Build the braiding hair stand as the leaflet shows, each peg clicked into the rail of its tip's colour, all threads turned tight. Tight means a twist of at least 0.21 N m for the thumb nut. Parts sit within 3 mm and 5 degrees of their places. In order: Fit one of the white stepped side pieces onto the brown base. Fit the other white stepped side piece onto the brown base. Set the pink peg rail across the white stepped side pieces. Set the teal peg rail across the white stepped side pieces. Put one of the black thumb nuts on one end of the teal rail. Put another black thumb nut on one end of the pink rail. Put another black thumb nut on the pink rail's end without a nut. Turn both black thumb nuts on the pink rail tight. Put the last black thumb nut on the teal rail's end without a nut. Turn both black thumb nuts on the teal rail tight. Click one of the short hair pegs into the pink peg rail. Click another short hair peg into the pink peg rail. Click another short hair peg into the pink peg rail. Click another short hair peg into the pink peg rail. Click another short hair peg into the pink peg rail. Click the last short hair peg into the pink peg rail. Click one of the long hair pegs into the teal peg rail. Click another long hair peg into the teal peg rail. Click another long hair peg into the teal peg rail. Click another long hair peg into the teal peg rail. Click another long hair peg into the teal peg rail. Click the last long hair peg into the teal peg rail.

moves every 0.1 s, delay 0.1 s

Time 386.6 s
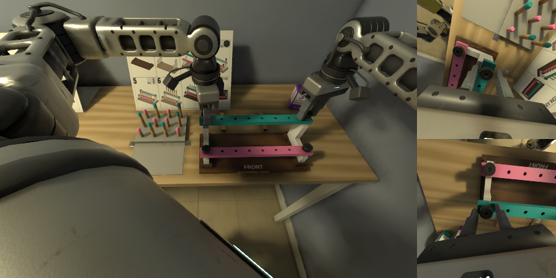C552 R576586339500600500410500456038e582533267 L499586338500600500472500596038e427532336 E537553

R500500500500447500500 L500500500500447500500e499498500
R500500500500445500500 L500500500500445499500
R501500500500445500500 L500500500500445499500
R500500500500445500500 L500500500500445500500
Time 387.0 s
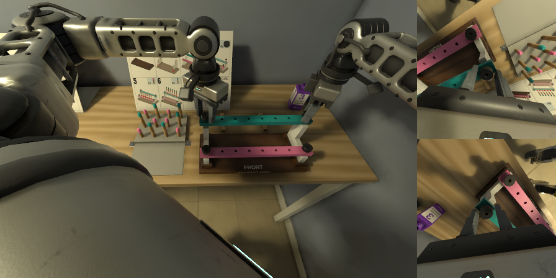C552 R577587339500600500468500405038e582532268 L499587338501600500412500547038e427532336 E537553

R499500501500445500500 L500500500500445500500
R500500500500445500500 L500500500500445500500e502497501
R500500500500445500500 L500500500500445500500
R501500500500445500500 L500499501500445500500
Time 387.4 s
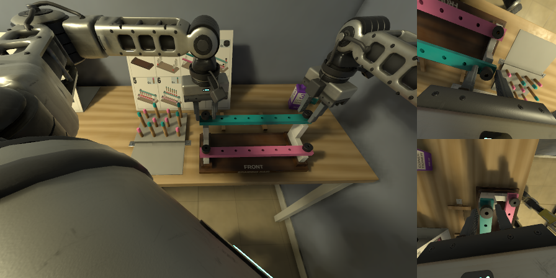C552 R576585339500600500556500417038e581531268 L499585338500600501409500458038e427530336 E537553

R500499500500445500500 L500500500500445500500
R500500500500445500500 L500501500500445500500
R500500500501445500500 L500500500500445500500
R500500500501445500500 L500500500500445499500
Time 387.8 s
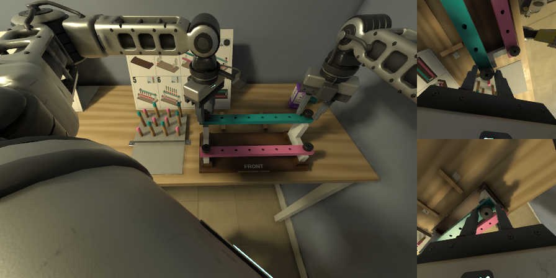C552 R576585339500600500597500475038e582531267 L499585338500600501459500409038e427531336 E537553

R500500500500446500500 L500500500500445499500e498498499
R500500500500446500500 L500500500499445500500
R500501500500445500500 L500500500499445500500
R500502500500445500500 L500501500500445500500
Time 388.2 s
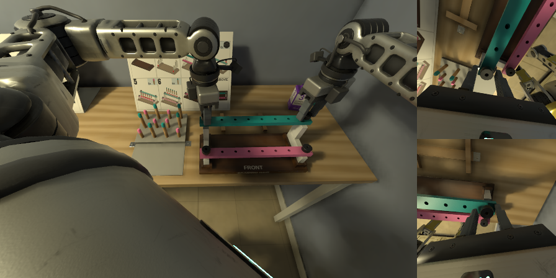C552 R577587339500600500585500552038e582531267 L499587338500600500539500408038e427533336 E537553

R500500500500445500500 L500500500500446500500
R500499500500445499500 L500500500500446500500
R500500500500445499500 L500500500500445500500e499499500
R500500500500445500500 L500500500500445500500
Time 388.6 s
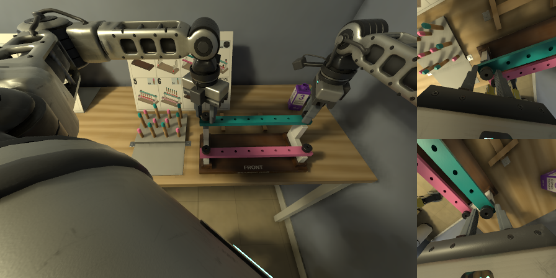C552 R577587339501600500520500598038e582531267 L499587338500600500594500465038e427534336 E537553

R500500500500445500500 L500500500500445499500
R500500500500445500500 L500500500500445499500
R500500500500445500500 L500500500500445500500e501498501
R500500500500445500500 L500500500500445500500
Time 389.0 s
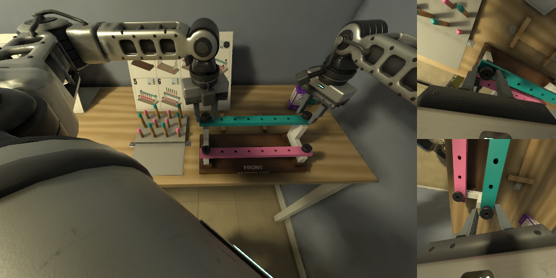C552 R577587339500600500442500582038e582531267 L499587338500600500590500544038e427533336 E537553

R500500500500445500500 L500499500500445500500
R500499500500449500500 L500499500500449500500
R500500500499468500500 L500501500500468500500
L500501500500488499500
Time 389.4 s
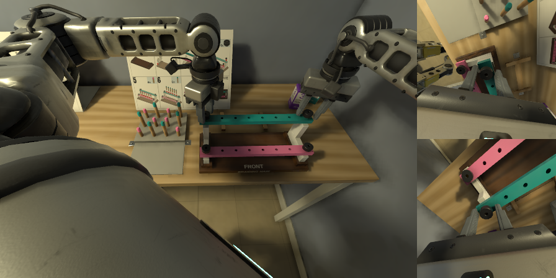C552 R577586339500600500404500527038e582530268 L499586338500600501542500591038e427532336 E537553

R500500500500498499500
hold
hold
R500500500500502500462 L500500500500502501462
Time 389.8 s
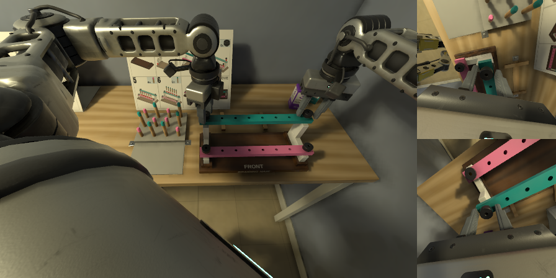C552 R577586339500600500403500525038e582530268 L499586338501600501541499591038e427532336 E537553

R499500500500508501500 L500500500500507501500
R500500500500526501500 L501500500500525500500
R500500500500543500500 L501500500500544500500
R499500500500552500500 L501500500500553500500e499497500
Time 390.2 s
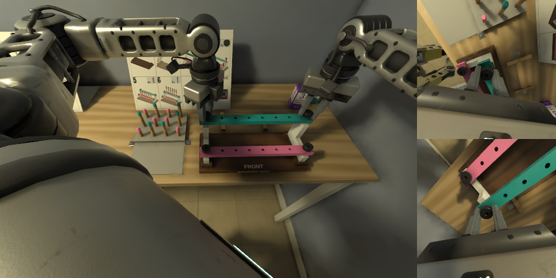C552 R577586339500600500424500565026e582530267 L499586338500600501577500564026e427533336 E537553

R499500500500554500500 L501500500500554500500
R500500500500554500500 L500500500500554500500
R500500500500554500500 L500500500500554500500
R500500500500555500500 L500500500500554500500
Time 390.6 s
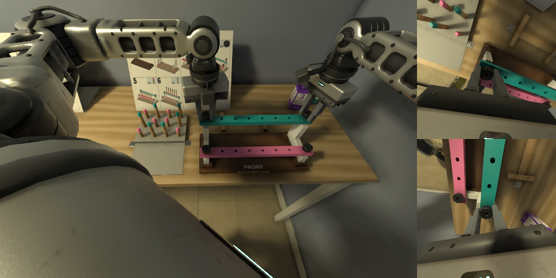C552 R577586339500600500495500600026e581530268 L499586338500600500599500489026e427533336 E537553

R500500500501555500500 L500500500500555500500e500497500
R500500500501554500500 L500500500500555501500
R500500500500554501500 L500500500500554501500
R500500500500554500500 L500500500500554500500
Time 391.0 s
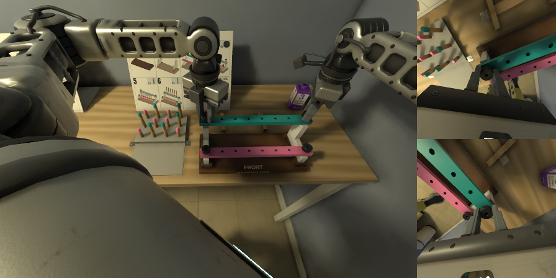C552 R577587339500600500561500579026e582531268 L499587338500600500569500427026e427533336 E537553

R500500500500554500500 L500500500500554500500
R500500500500554500500 L500500500501554500500
R500500500500555500500e501504498 L500499500501554500500e502497500
R500500500500555500500 L500499500501555500500
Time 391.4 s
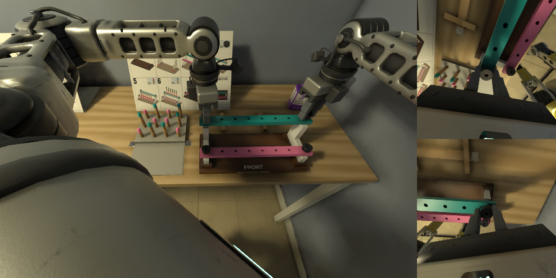C552 R577587339500600500599500511026e581531268 L499587338500600500495500400026e427533336 E537553

R500500500500554500500 L500499500501555500500
R499500500500554500500 L500500500501554500500
R499500500500554500500 L500500500501554500500
R499500500500554500500 L500499501501554500500e500497500
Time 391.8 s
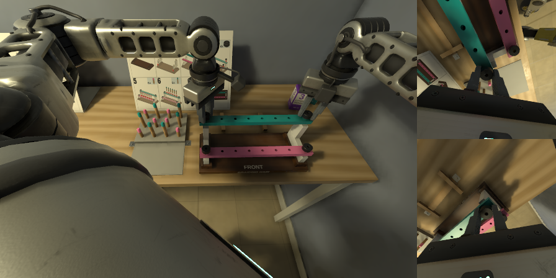C552 R577587339500600500577500436026e581532268 L499587338500600500425500434026e427533336 E537553

R499500500500554500500 L500499501501554500500
R499500500500554500500 L500499500501554500500
R499500500500555500500 L500499500501555500500
R499500500500555500500 L500499501500555500500
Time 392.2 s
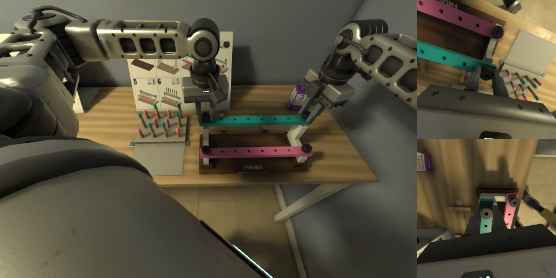C552 R577587339500600500507500400026e581532267 L499587338500600500400500509026e427533336 E537553

R499500500500554500500 L500499500500554500500
R499500500500554500500 L500499500500554500500e501496501
R499500500500554500500 L500499500500554500500
R499500500500554500500 L501499501500554500500
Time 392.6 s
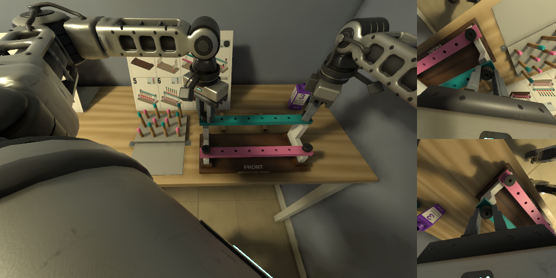C552 R577585339500600500433500426026e581532268 L499586338500600500437500578026e427530336 E537553

R499500500500551500512 L501499500500551500512
R499500500500534500500 L500500500500534499500
R500500500500511500500 L500500500500512500500
R501500500500482500500 L500500500500482500500
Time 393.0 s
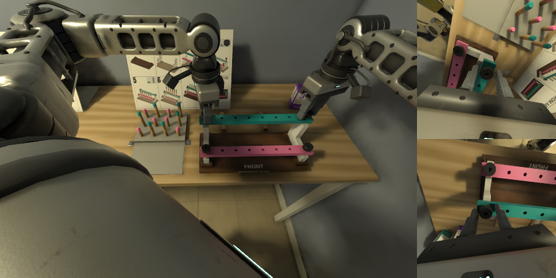C552 R576586340500600500406500466038e581532268 L499585338500600500482500598038e427531336 E537553

R501500500500458500500 L500500500500458500500
R501499500500447500500 L499501500500447500500e500497500
R500500500500445500500 L500500500500445500500
R500500500500445500500 L500500500500445500500
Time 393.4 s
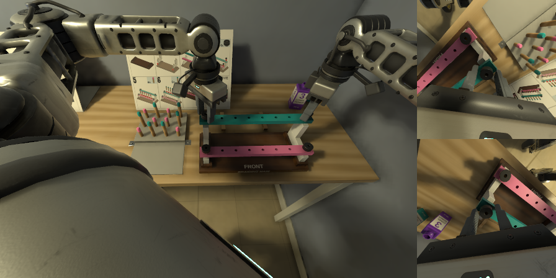C552 R576586340500600500450500413038e581531268 L499586338500600500423500563038e427530336 E537553

R500500500500445500500 L500500500500445500500
R501500500500445500500 L500500500500445500500
R500500500500445500500 L500500500500445500500
R500500500500446500500 L500500500500445500500
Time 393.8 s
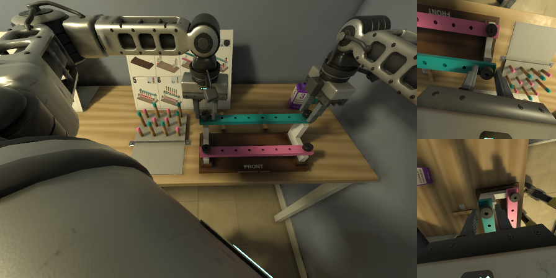C552 R577586339500600500529500404038e581531268 L499585338500600500401500487038e427531336 E537553

R500500500500445500500 L500500500500445500500e500498500
R500500500500445500500 L500500500500445500500
R500500500500445500500 L500500500500445500500
R500500500500445500500 L500501499500445500500
